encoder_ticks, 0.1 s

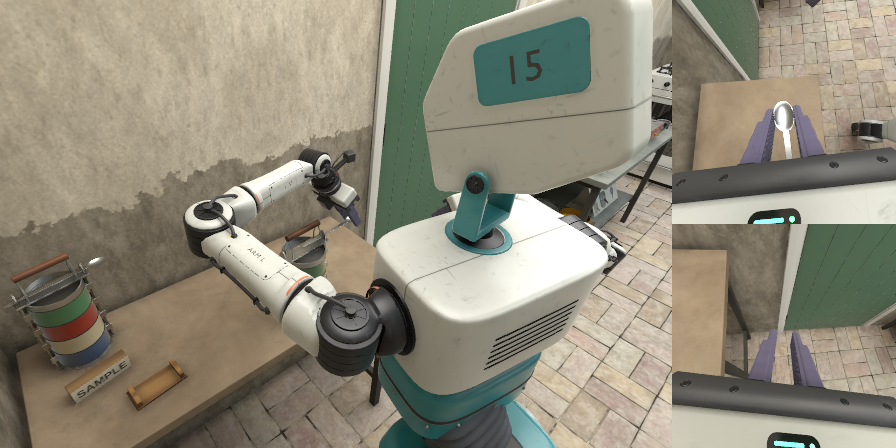R joints 12 60 -6 124 -135 77 33, 515 -360 154, 67 0 -75, 1 -100 0, 22. L joints 98 27 -91 93 -79 59 -7, 520 -33 229, 17 -52 -84, -95 -31 -1, 29. Torso joints 350. Base. Camera -259 423 831, 73 -38 -57, -45 -89 2
2181,2726,1976,3463,514,2919,2423,22,3159,2357,1012,3102,1145,2722,1963,29,350,0,0,2048

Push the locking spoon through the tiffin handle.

2182,2725,1975,3464,513,2920,2424,22,3158,2423,1018,3154,1153,2734,1948,0,350,0,0,2048
